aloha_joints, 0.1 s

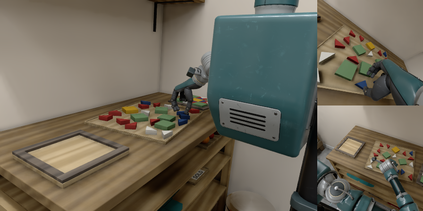R joints 90 86 -99 137 48 -62 62, 431 -262 73, 3 -1 -100, 100 -2 3, 33, tips 15 23 124, 24 71 125, 6 70 125, -10 40 66, -21 39 60. Torso joints 649. Base. Camera -108 494 330, 64 -73 -26, -74 -67 5
[1.565, 1.507, -1.737, 2.384, 0.843, -1.079, 1.090, 0.34, 0.015, 0.023, 0.124, 0.024, 0.071, 0.125, 0.006, 0.070, 0.125, -0.010, 0.040, 0.066, -0.021, 0.039, 0.060, 0.649, 0.000, 0.000, 0.000]

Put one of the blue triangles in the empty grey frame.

[1.557, 1.511, -1.741, 2.381, 0.831, -1.073, 1.098, 0.35, 0.015, 0.022, 0.124, 0.024, 0.070, 0.126, 0.006, 0.070, 0.125, -0.010, 0.040, 0.066, -0.021, 0.039, 0.059, 0.649, 0.000, 0.000, 0.000]
